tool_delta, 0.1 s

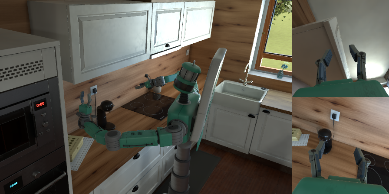R -30 794 2079, -85 39 36, 39 0 92, 79. L -374 666 1555, 6 -99 9, 84 0 -54, 50. Base. Camera 1211, 2 39 92, 100 -4 0

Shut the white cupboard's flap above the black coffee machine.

done
